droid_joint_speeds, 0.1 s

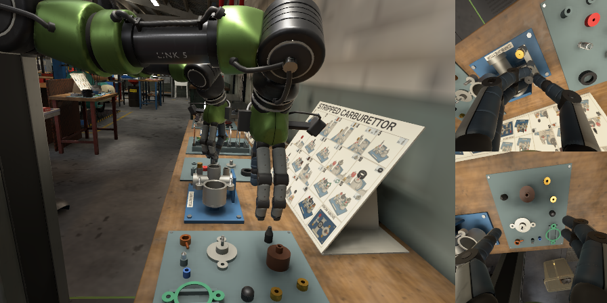R joints 14 4 89 40 -101 81, 480 -248 147, 0 0 -100, 0 -100 0, 99, tips 0 -59 145, 12 57 147, -12 57 147. L joints -34 -3 92 -39 -91 -86, 410 75 113, -1 -2 -100, 52 86 -2, 4, tips 0 11 145, 12 -9 146, -12 -10 147. Torso joints 826. Base. Camera 388 -641 331, 8 96 -28, 100 -7 6

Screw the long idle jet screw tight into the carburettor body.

[0.00, 0.00, 0.00, 0.00, 0.00, 0.00, 0.21, 0.000, 0.000, 0.000, 0.000, 0.000, 0.000, 0.000, 0.000, 0.000, 0.00, 0.00, 0.00, 0.00, 0.00, 0.00, 1.00, 0.000, 0.000, 0.000, 0.000, 0.000, 0.000, 0.000, 0.000, 0.000, 0.000, 0.000, 0.000, 0.00]
